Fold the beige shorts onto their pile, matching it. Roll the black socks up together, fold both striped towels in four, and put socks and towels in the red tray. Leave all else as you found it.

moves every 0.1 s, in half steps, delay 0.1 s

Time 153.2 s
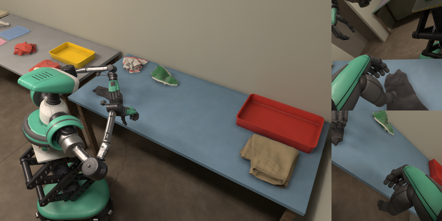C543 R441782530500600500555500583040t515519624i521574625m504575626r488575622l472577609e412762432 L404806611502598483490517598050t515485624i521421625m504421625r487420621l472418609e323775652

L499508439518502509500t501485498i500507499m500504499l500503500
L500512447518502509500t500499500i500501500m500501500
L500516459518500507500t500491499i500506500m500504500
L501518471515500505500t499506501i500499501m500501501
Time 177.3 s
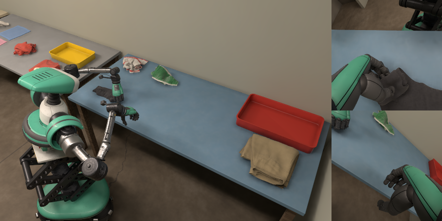C543 R441781530500600500555500583040t515519624i521574625m504575626r488575622l472577609e412762432 L404818626488596524481474595020t515472625i521438626m504437625r487440622l472438609e328773651

L500504508t500494500i500506500m500504501r500506499l500505500
L498504509t500493500i500507500m500505500r500507499l500505500
L498504509t500492499i500507499m500506499r500506499l500505500
L498506509t500497499i500508499m500506499r500506500l501505500
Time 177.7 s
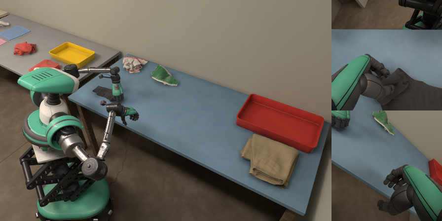C543 R441781530500600500555500583040t515519624i521574625m504575626r488575622l472577609e412762432 L404818627488596524482474595011t515469625i521443626m504441626r487447622l472444609e328773651

L498506509t500498499m500506500l501505500
L498506509i500504499m500506500
L499506506m500506499e498494500
Lt500493499i500504499m500502499l500501500
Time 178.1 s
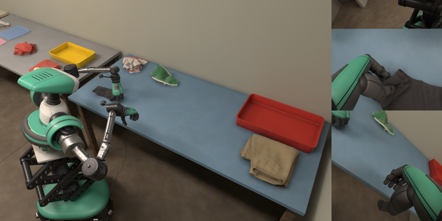C543 R441782530500600500555500583040t515519624i521574625m504575626r488575622l472577609e412762432 L404818628488596524482474595008t515471626i521448626m504447626r487452622l473450609e327773652

Lt501486497i499507498m500503498
Lt501480495i499509497m500504498
Lt501478493i499511495m500505497
hold
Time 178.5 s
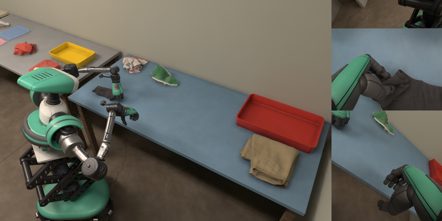C543 R441782530500600500555500583040t515519624i521574625m504575626r488575622l472577609e412762432 L404818629488596524481474595006t515470626i521449626m504449626r487452622l473451609e327772652

hold
Li498512496
hold
Le500514498
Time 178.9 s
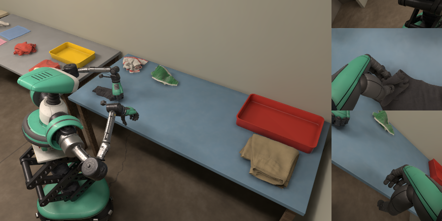C543 R441781530500600500555500583040t515519624i521574625m504575626r488575622l472577609e412762432 L404818629488596525481474595006t515469625i522449626m503449626r487452622l473451609e327772652

Le501532494
Le502546491
L500504500e506550487
Le507552484
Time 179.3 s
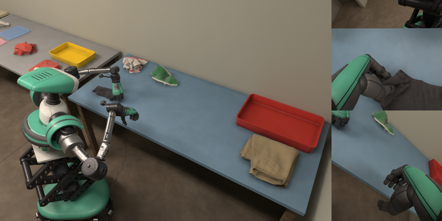C543 R441782530500600500555500583040t515519624i521574625m504575626r488575622l472577609e412762432 L404818629488596524481474595005t515469625i522449626m503449626r487452622l473451609e328777651

Le509550482
Lm501505498e510552480
L500500502496500499500
L501490504487498496500
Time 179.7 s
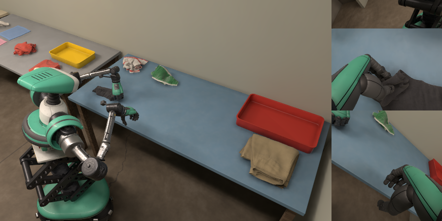C543 R441782530500600500555500583040t515519624i521574625m504575626r488575622l472577609e412762432 L404818629488596524481474595005t515469625i522449626m504449626r487452622l473451609e329787647

L499480506480494494500
L500476508478492494500
L498476509478494494500
L497478507477494494500
